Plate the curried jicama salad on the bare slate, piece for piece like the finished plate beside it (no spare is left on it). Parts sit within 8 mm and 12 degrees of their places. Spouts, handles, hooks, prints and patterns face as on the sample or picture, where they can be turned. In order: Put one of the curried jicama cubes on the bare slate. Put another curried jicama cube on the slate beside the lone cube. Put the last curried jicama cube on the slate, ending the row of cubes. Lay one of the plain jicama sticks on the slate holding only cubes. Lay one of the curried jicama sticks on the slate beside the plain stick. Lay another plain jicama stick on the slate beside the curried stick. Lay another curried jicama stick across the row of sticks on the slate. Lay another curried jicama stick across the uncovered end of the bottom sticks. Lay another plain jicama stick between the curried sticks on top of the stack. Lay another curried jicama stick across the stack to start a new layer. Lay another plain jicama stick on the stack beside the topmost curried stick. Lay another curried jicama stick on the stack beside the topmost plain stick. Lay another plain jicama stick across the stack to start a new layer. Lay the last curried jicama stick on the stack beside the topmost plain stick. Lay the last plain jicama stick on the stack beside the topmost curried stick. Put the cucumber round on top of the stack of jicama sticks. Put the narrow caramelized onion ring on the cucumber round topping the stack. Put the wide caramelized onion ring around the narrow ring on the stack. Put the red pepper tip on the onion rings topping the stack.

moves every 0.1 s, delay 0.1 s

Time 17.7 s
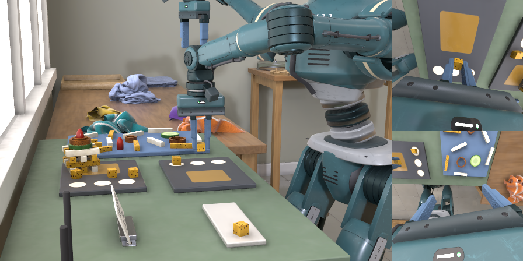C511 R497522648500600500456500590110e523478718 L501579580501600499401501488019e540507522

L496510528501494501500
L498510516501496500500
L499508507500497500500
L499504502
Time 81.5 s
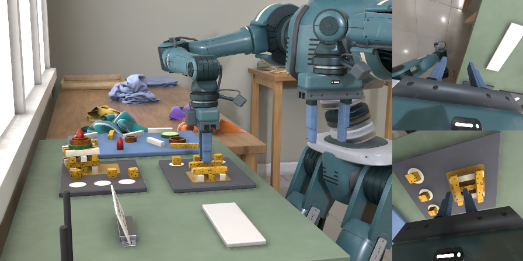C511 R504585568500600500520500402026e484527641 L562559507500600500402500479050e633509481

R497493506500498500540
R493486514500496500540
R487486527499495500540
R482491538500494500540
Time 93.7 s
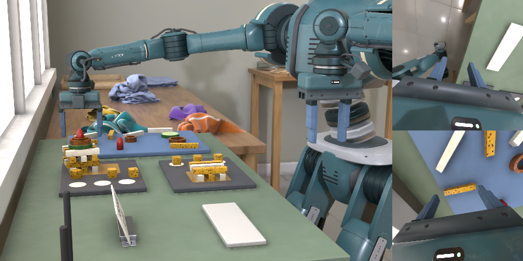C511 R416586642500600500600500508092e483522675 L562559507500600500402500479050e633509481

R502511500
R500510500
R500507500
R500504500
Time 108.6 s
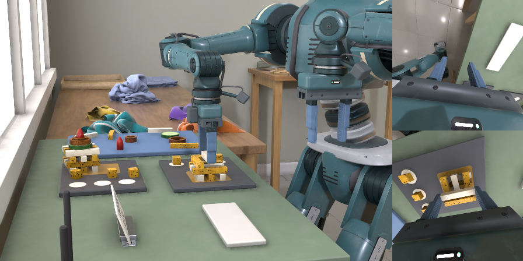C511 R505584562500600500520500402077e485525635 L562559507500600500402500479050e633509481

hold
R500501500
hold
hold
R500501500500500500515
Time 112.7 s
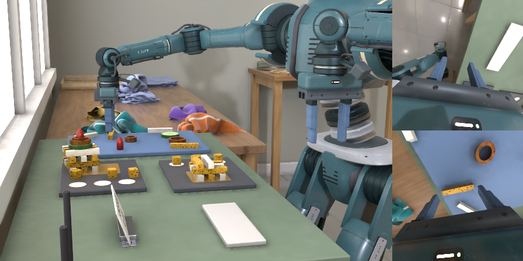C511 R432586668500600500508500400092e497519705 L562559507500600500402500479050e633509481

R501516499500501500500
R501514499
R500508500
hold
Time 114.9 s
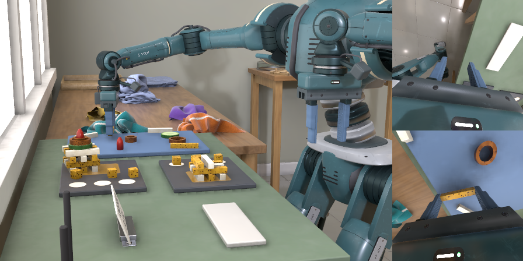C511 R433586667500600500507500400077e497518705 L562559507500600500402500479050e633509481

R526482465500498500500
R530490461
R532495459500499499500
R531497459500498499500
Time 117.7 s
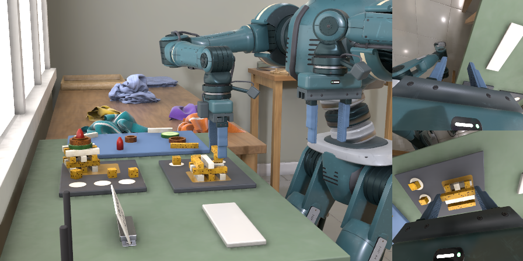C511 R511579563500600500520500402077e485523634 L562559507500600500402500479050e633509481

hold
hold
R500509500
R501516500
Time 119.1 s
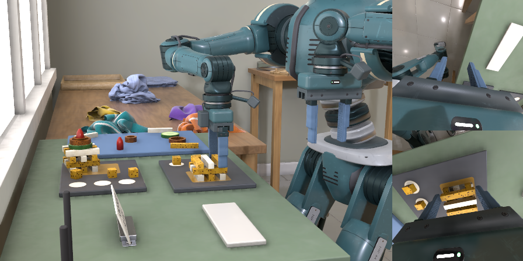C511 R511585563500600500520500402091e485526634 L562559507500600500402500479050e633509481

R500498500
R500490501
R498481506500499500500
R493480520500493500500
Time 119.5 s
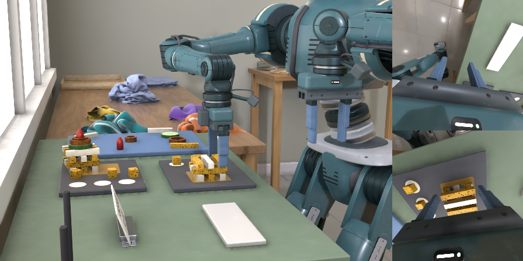C511 R511582564500600500520500402092e485524635 L562559507500600500402500479050e633509481

R487485536500487500500
R484491546500484500500
R483497550500483500500
R482501552500483500500
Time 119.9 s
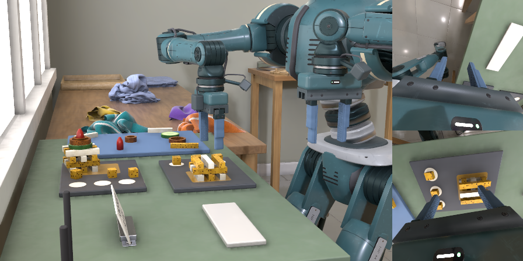C511 R506576579500600499539499408092e481521654 L562559507500600500402500479050e633509481

R482502552501484500500
R483502552501484500500e507495555
R483502552500484500500e512493557
R482502551500484500500e517495557
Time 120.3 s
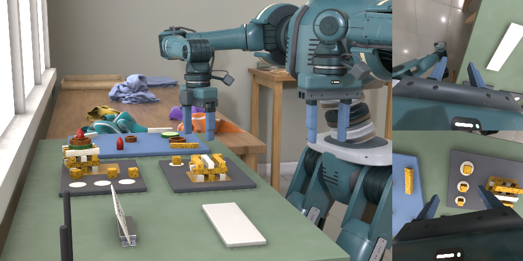C511 R498577602500600500560500420092e484519679 L562559507500600500402500479050e633509481

R482503552500483501500e522496555
R482503551500483501500e525494551
R482502551500483500500e529494549 Le500502500
R482501552500484500500
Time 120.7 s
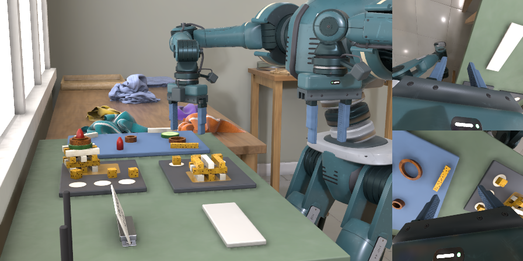C511 R490578624500600499578500437092e495517703 L562559507500600500402500479050e633509481

R482502552501484500500
R482502552501483501500
R482502551500483501500
R482502552500483500500
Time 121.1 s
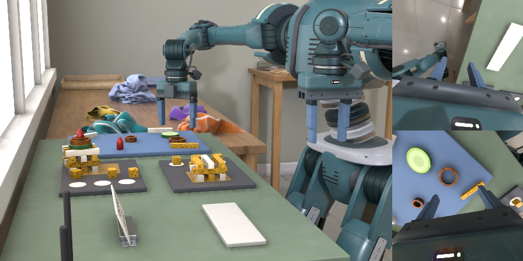C511 R483579647500600500591500458092e511515719 L562559507500600500402500479050e633509481

R481502552500483500500
R481503551500483501500
R482504551501483501500
R484507546501483500500
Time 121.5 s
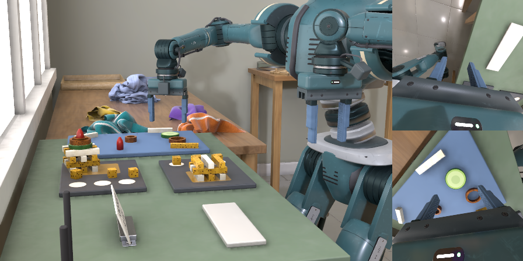C511 R475580669500600499598500481092e524513728 L562559507500600500402500479050e633509481

R486509539500484500500
R491511526500486501500
R495511515501489501500
R498508507501494500500
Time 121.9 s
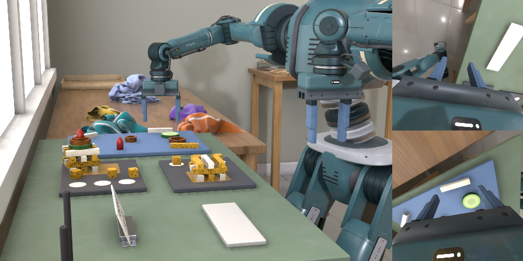C511 R470584684500600500600500503092e528512729 L562559507500600500402500479050e633509481

R499504502500498500500
hold
R500501500
hold
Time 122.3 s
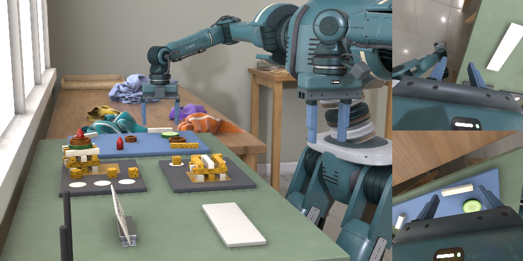C511 R470586685500600500600500507092e528512729 L562559507500600500402500479050e633509481

hold
R499508499
R499515498
R499514498
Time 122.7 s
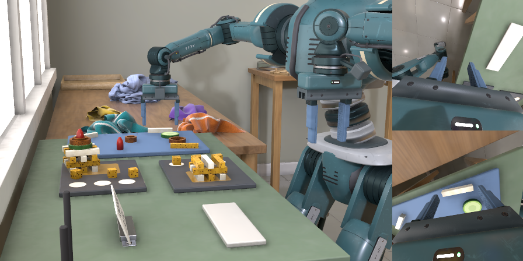C511 R470588685500600500600500507092e527512729 L562559507500600500402500479050e633509481

R500508499
R500503500
hold
hold
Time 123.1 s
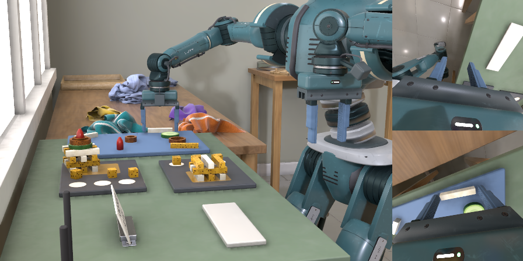C511 R469591685500600500600500507092e526512728 L562559507500600500402500479050e633509481

R500500500500500500497
R500500500500500500496
R500500500500500500497
hold
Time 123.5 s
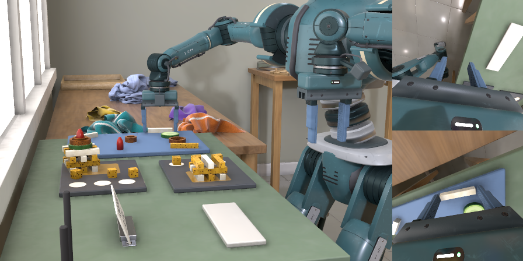C511 R469591685500600500600500507086e526512728 L562559507500600500402500479050e633509481

R500500500500500500497
hold
R500500500500500500497
hold
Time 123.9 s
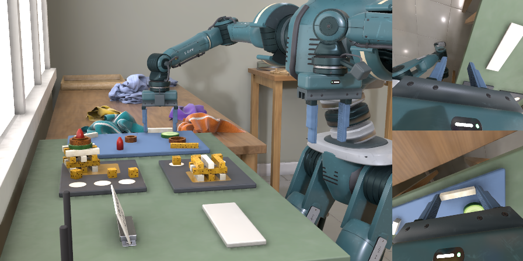C511 R469591685500600500600500507080e526512728 L562559507500600500402500479050e633509481

R500500500500500500497
hold
R500498500
R500490499
R502481495500500500497
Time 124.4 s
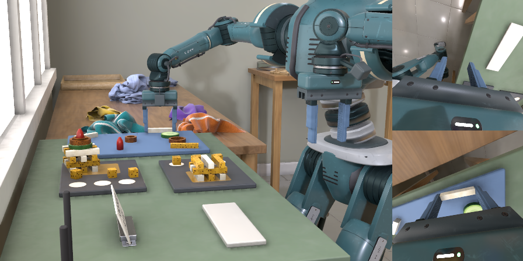C511 R470591685500600500600500507078e527512729 L562559507500600500402500479050e633509481

R506478481
R510480466500499500500
R512486455500498499500
R514491451
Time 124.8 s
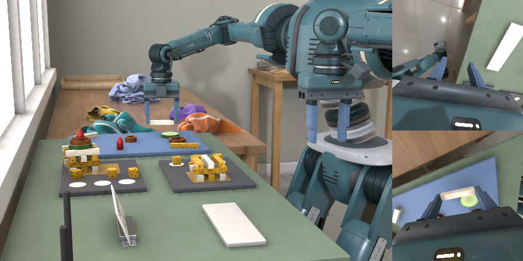C511 R472582674500600500600500508077e523513727 L562559507500600500402500479050e633509481

R515494450500499500500
R515496450500498500500
R514497450e466503476
R514497450500498499500e465502472
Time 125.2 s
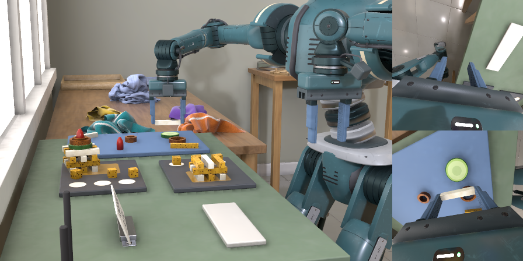C511 R479579653500600500599500510077e510515718 L562559507500600500402500479050e633508481

R514496450e465502467
R515496451500499500500e467502465
R515496450499499500500
R515497450499498500500
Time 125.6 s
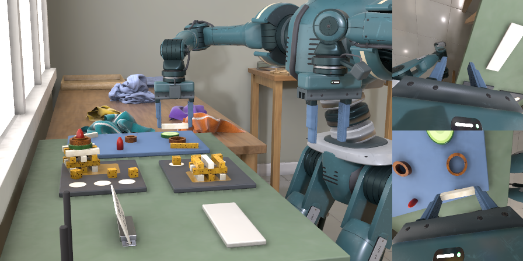C511 R485578631500600500599500512077e495516703 L562559507500600500402500479050e633508481

R515497450
R514496450500499500500
R514496450500498499500
R514496450
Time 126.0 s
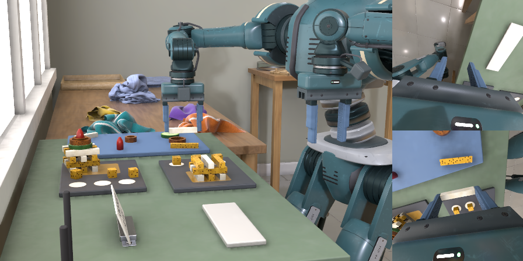C511 R491576609500600500599500514077e484518681 L562559507500600500402500479050e633508481

R514496451500498500500
R514496450e492499447
R515496449499499500500e496497447
R515497450499499500500
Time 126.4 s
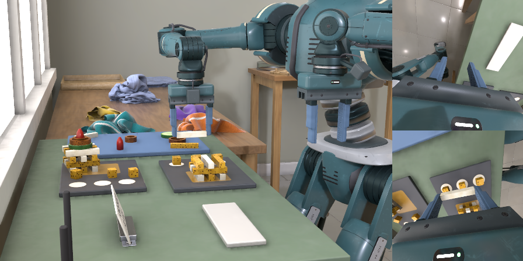C511 R497574587500600501599500516077e481518658 L562559507500600500402500479050e633509481

R514497450499498500500
R513498451
R513501455500498500500
R511505461
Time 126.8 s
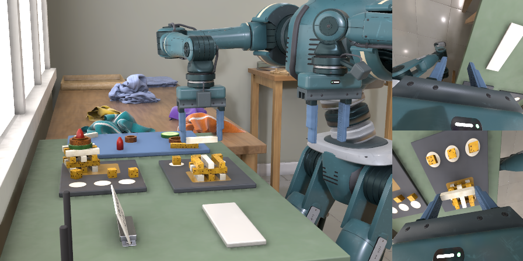C511 R503574566500600500598500518077e484518636 L562559507500600500402500479050e633509481

R508508473
R504510484499499500500
R501508493
R501504497
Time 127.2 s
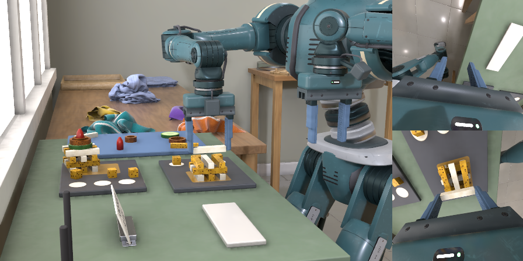C511 R506577556500600500598500520077e487520628 L562559507500600500402500479050e633509481

hold
hold
hold
R500506500
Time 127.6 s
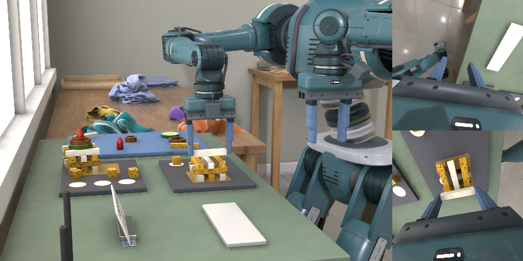C511 R506578555500600500598500520077e487520628 L562559507500600500402500479050e633509481

R500511500
R500510500
R500505500
R500502500
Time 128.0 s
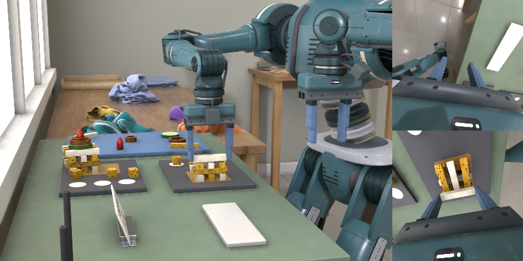C511 R506581555500600500598500520077e487522628 L562559507500600500402500479050e633509481

hold
hold
R500501500500500500515
hold
hold
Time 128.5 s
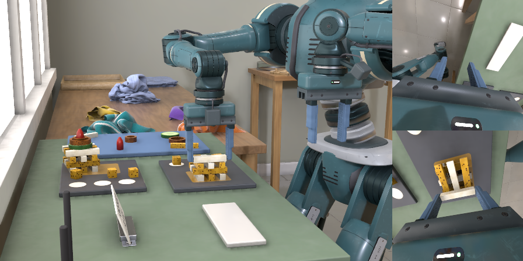C511 R506581555500600500598500520088e487522628 L562559507500600500402500479050e633509481

hold
R500494501
R500485502
R497480512500501500500
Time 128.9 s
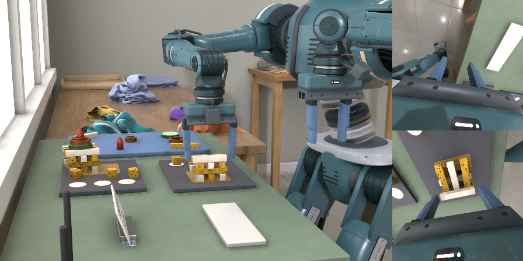C511 R506579556500600500598500520092e487520628 L562559507500600500402500479050e633509481

R493483530500502500500
R491491544500503500500
R490498549500504500500
R489502550500504500500
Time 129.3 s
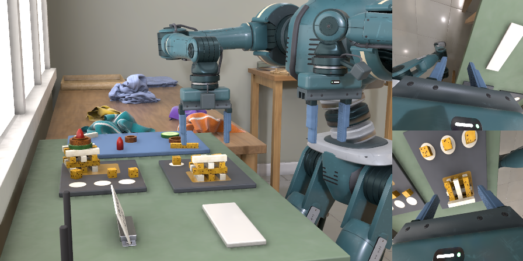C511 R503574572500600499599500516092e482518645 L562559507500600500402500479050e633509481

R489505550501504500500
R489506551501503500500
R489506551501503500500
R490506550500504500500
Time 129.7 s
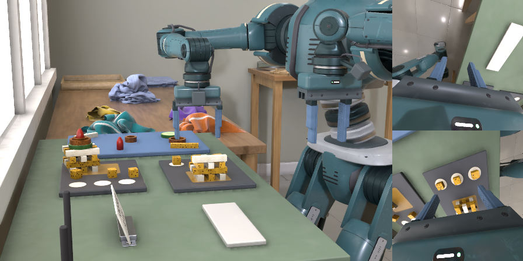C511 R498576594500600500599500511092e481519667 L562559507500600500402500479050e633509481

R490506550500504500500
R489506550501504500500e515495553
R489507550501503500500
R490508547500503500500
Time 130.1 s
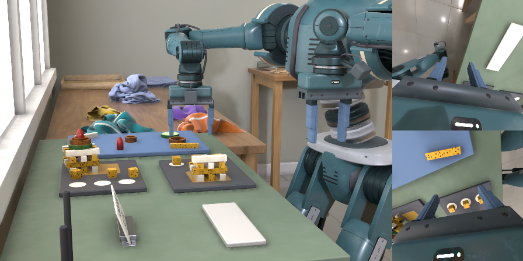C511 R493579615500600500600500505092e488518691 L562559507500600500402500479050e633509481

R491511542500504500500
R493513533501504500500
R495513521501503500500
R497510510
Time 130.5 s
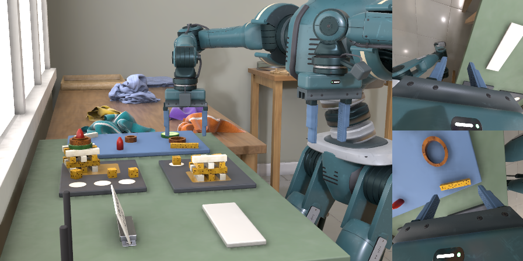C511 R491584630500600500600500500092e497519704 L562559507500600500402500479050e633509481

R499506504
R500503501
hold
hold
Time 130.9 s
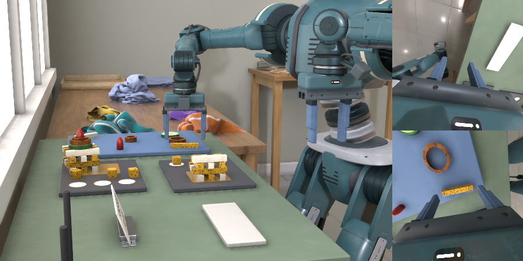C511 R490586631500600500600500500092e497519705 L562559507500600500402500479050e633509481

hold
R499508499
R498516499
R499514500
R500508500
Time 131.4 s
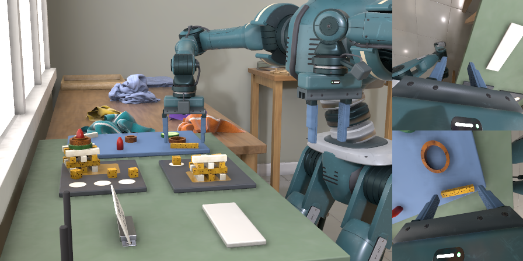C511 R490590631500600500600500500092e497521704 L562559507500600500402500479050e633509481

hold
hold
hold
R500500500500500500497
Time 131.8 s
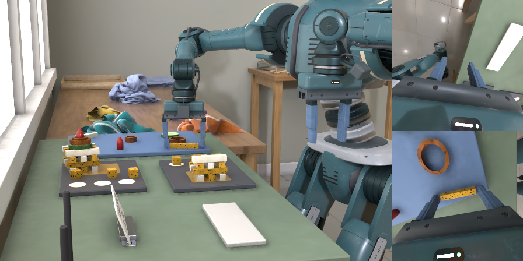C511 R490591631500600500600500500092e497521704 L562559507500600500402500479050e633509481

R500500500500500500496
R500500500500500500497
hold
R500500500500500500497
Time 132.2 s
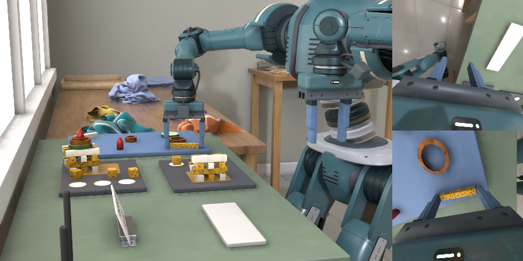C511 R490591631500600500600500500086e497521704 L562559507500600500402500479050e633509481

hold
R500500500500500500497
hold
R500500500500500500497
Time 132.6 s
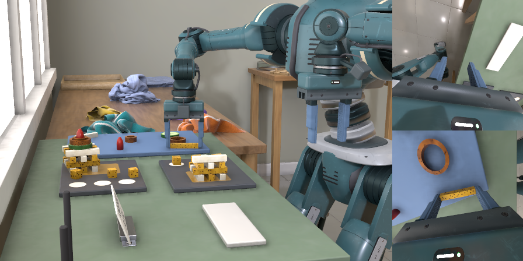C511 R490591631500600500600500500080e497521704 L562559507500600500402500479050e633509481

hold
hold
hold
R500495499500500500497
R500485498
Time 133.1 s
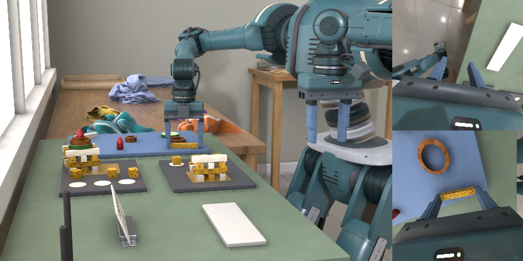C511 R490590631500600500600500500078e497521704 L562559507500600500402500479050e633509481

R502477490500499500500
R506476475500498500500
R509480463500497500500e478496466
R509485458500496500500e477497459
